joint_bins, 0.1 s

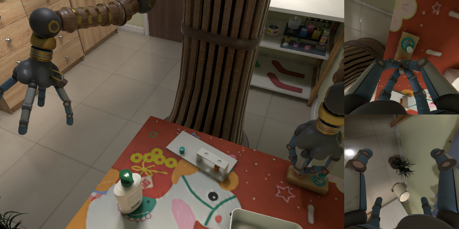R joints 2 4 3 99 0 -73 45, 707 -299 199, 50 -5 -87, 54 -76 35, 195, tips 0 -110 179, 110 0 179, 0 109 179, -110 0 179. L joints -60 -39 57 100 33 -78 -110, 377 495 71, 0 0 -100, 37 93 0, 14, tips 0 16 179, 16 -5 177, -5 -18 177, -17 5 178. Torso joints 597. Base. Camera 1004 375 762, -63 -36 -69, -50 87 0

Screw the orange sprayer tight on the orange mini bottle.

128 128 128 128 128 128 128 255 128 128 128 128 128 128 128 128 128 128 128 128 130 128 129 130 128 126 132 1 128 131 129 131 126 129 127 124 129 124 129 129 128 128 128 128
